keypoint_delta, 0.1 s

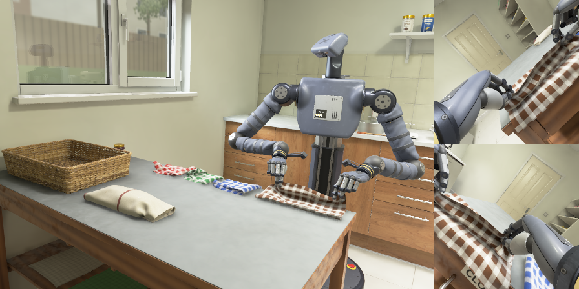R 263 414 1246, -15 83 -55, -21 -56 -80, 0, tips 20 50 121, 21 59 126, 5 46 121, -11 43 56, -22 42 51. L 462 419 1131, -44 83 -34, 66 56 50, 0, tips 20 -51 120, 28 -55 126, 5 -39 118, -11 -43 56, -22 -42 51. Base. Camera 463, 1 21 98, 100 -4 0

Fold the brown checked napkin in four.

R507508515496491487496488489t500526484i499476490m500493495r500500500l501499501 L510510511491494494492492495t500476484i491520491m500501498r501501500l501501500 B500500500
